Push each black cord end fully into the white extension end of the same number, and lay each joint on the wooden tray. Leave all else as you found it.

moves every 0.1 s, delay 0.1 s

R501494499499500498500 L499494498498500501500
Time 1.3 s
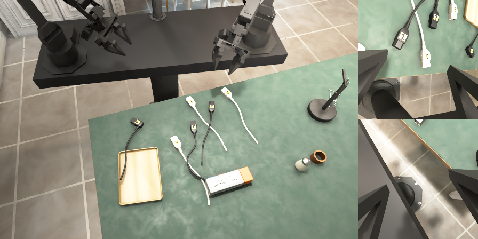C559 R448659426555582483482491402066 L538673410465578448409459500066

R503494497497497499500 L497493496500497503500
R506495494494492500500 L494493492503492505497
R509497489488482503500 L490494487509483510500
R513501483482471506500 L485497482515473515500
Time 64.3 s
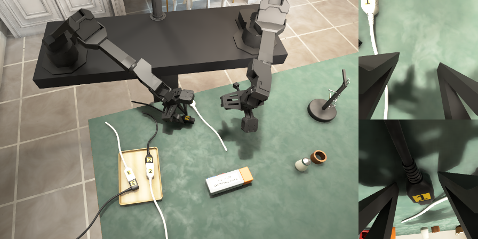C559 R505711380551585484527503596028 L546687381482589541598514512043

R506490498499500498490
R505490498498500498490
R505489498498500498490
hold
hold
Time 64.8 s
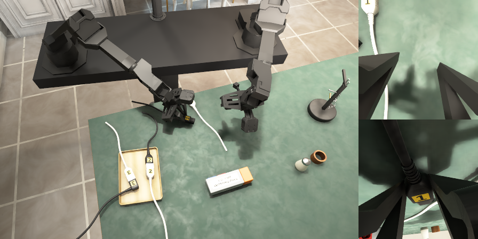C559 R505711380551585484527503596025 L546687381482590541598514512043

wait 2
R505471497498500496500 L493492500499498501500
R504453497497500494500 L486492502500497501500
R501440499496500494500 L476492506501494500500
R497427502 L466492509502492499500
R490418507496498492500 L458494512502491498500
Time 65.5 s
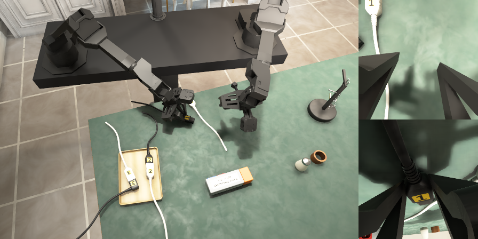C559 R504710381551585484526503596025 L544687382481589542598514516043

R481416513496495491500 L453496513503490498503
R472417519496492490500 L451500513503490499500
R465418522495490488500 L451503512503489499500
R463417525495488487500 L452506512503489499500
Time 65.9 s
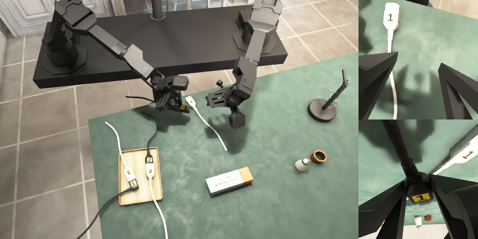C559 R499695385554583486521503598025 L532687387480587544596508527046

R465415526495487485500 L453508512503490498500
R475411523494486483500 L460512513503492498500
R487410519493485482500 L468515513503494499500
R504420512493485482500 L478517509
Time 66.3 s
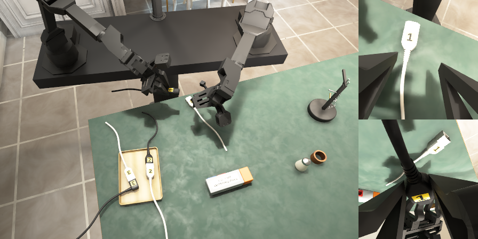C559 R488678393564577492507505600025 L518692391478586546592503539046

R516432506493486484500 L487518507
R522443500494489486500 L493516504
R522449497494492487500 L496511502
R516464497 L497505501
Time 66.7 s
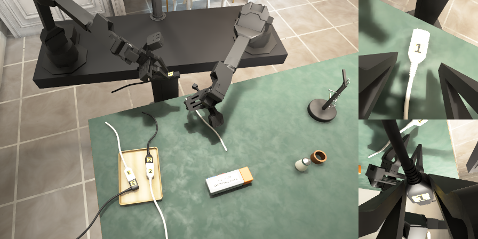C559 R491661396574567499492511599025 L514698394477585547591502541046

L497501501
hold
hold
L497496501499501501500
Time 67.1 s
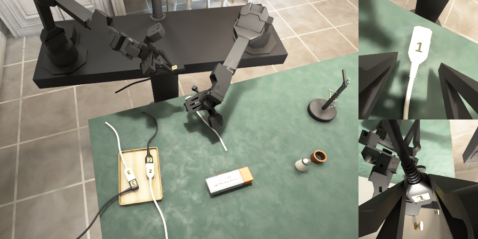C559 R494655396578563500489514598025 L513701394477585547591502542046

hold
L497497501
L498500502498500501500
L497508505498500500500
L496515507
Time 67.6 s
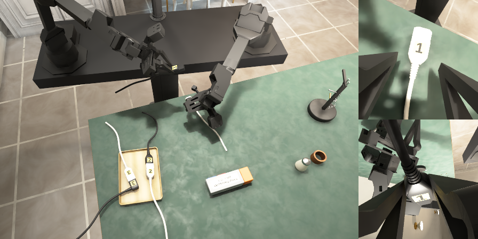C559 R494655396578563500489514598025 L513701394477585547591502541046

L494515508498501500500
L493514508
L493512507
R502490499 L494510505
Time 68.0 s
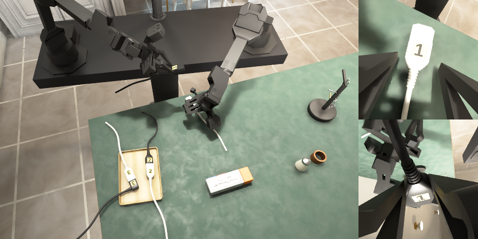C559 R494655396578563500489514598025 L512707397478586547591501541046

L495507504
L496504503
hold
L497499501
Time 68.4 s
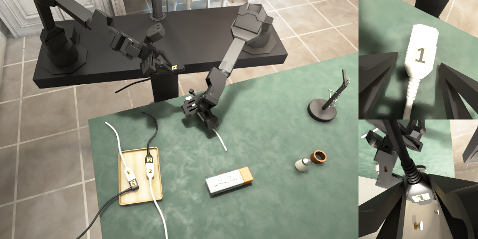C559 R494655396578563500489514598025 L511711398478586547591501541046

hold
L497497500500500501460
L497497500500500501460
L497496500499500501472
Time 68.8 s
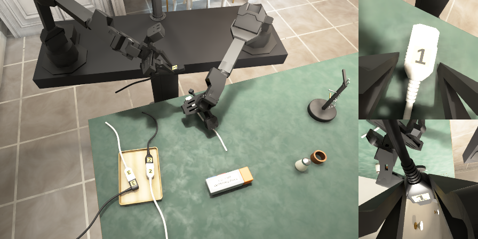C559 R494655396578562500489514598025 L511712399478586547591501541028

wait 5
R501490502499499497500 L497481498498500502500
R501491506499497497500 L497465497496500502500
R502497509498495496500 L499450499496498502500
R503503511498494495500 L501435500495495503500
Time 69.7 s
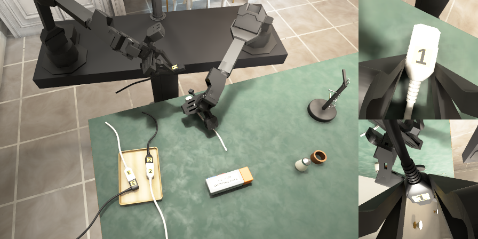C559 R494654396579562501488515598025 L511712399478585547591500541027

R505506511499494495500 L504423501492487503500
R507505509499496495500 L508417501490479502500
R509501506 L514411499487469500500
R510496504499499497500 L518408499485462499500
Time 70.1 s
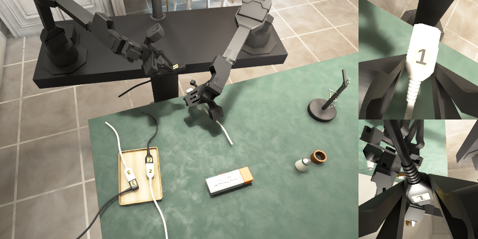C559 R495657399581559505482517597025 L513698400475587543586500551027

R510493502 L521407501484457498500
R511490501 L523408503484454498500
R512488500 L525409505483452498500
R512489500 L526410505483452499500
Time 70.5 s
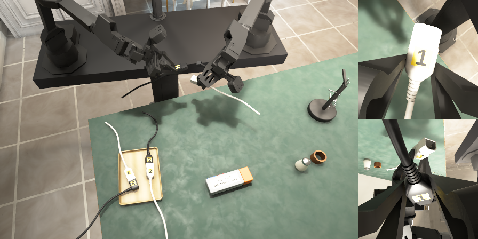C559 R497658400581558506481517597025 L519675401467592519556504583027

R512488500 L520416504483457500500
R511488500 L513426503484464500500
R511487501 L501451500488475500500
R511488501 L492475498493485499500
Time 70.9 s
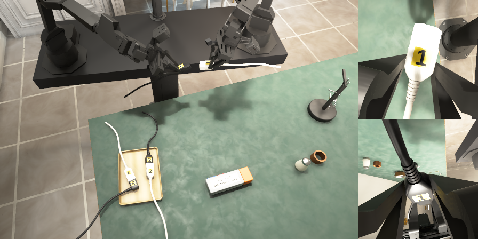C559 R500658400581558505481517597025 L525653401469594489510515598027

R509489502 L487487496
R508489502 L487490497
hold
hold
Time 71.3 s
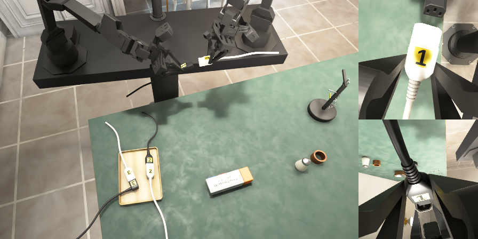C559 R502657400581558505481518597025 L524650401473594481497518598027

hold
hold
R504488500498500502500 L499491499
R504486499497502507500 L501490500
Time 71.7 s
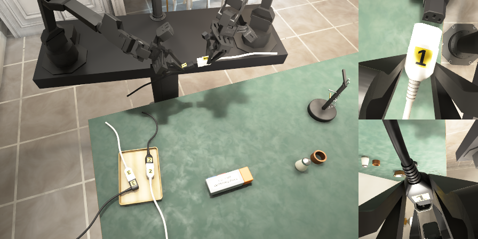C559 R503657400581558505481518597025 L523650401473594481497519598027

R505483499496502510500
R506481500495502511500
R507483500
R507485501496501503500
